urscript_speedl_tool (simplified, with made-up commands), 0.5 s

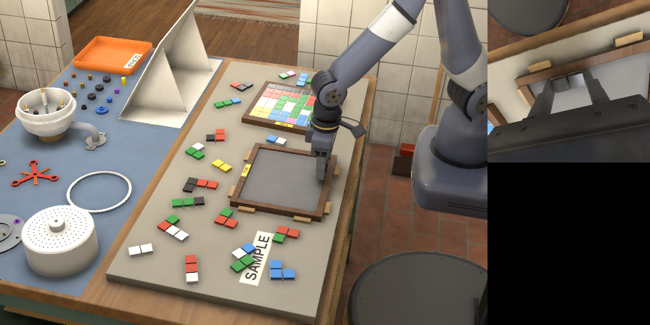R 194 968 1252, 1 100 -1, -26 -1 -97, 51. Base. Camera 1035, 0 61 80, 100 0 0

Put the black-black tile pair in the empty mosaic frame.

speedl(in_tool([-0.009, 0.007, 0.016, 0.01, -0.01, 0.02]), a=5)
rq_move(145)
set_base([0.000, 0.000, 0.000])
